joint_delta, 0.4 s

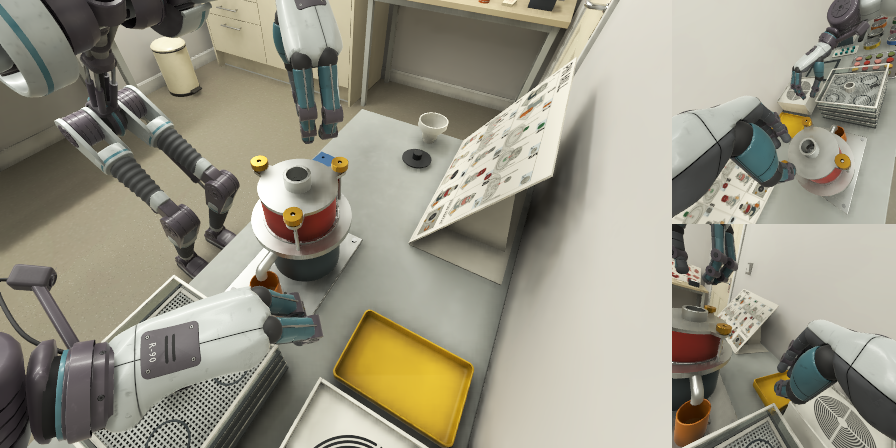R joints -39 115 70 83 153 -41 -52, 857 -357 180, 15 46 -87, 69 58 43, 15, tips 21 40 153, 30 76 154, 6 75 154. L joints 137 25 -79 100 79 -73 39, 747 -116 293, 1 -1 -100, -78 63 -2, 38, tips 21 -29 153, 34 -87 155, 9 -87 155. Torso joints 287. Base. Camera 978 -442 540, -31 55 -77, 86 50 1

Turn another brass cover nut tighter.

R501500500500499500501501t500500500i500500500m500500500 L537471472536439418728499t500500500i500500500m500500500 B500500500
